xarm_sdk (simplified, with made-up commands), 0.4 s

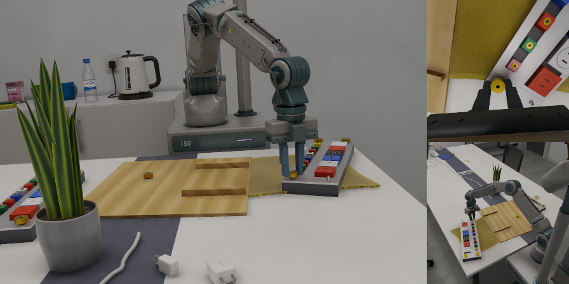R 647 225 53, 0 0 -100, -29 96 0, 24. Base. Camera 1643 87 355, -97 -4 -22, -3 100 -7
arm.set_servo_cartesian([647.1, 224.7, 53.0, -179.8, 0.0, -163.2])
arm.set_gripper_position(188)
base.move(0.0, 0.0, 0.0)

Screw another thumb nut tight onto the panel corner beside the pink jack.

arm.set_servo_cartesian([646.9, 224.7, 53.0, -179.8, 0.0, -210.0])
arm.set_gripper_position(0)
